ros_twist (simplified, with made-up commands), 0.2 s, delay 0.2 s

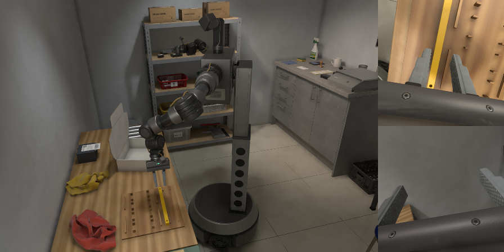R 517 -445 534, 100 5 -7, 5 -100 -3, 110. L 253 687 117, -15 33 -93, 91 42 0, 30. Base. Camera -136 1705 964, 20 -87 -45, -98 -20 -4

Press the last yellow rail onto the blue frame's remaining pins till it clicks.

right_twist: {linear: {x: 0.000, y: 0.000, z: 0.000}, angular: {x: 0.00, y: 0.00, z: 0.00}}
right_gripper: {position: 0.110}
left_twist: {linear: {x: -0.006, y: 0.021, z: -0.055}, angular: {x: 0.00, y: 0.00, z: 0.00}}
left_gripper: {position: 0.026}
cmd_vel: {linear: {x: 0.000, y: 0.000}, angular: {z: 0.00}}
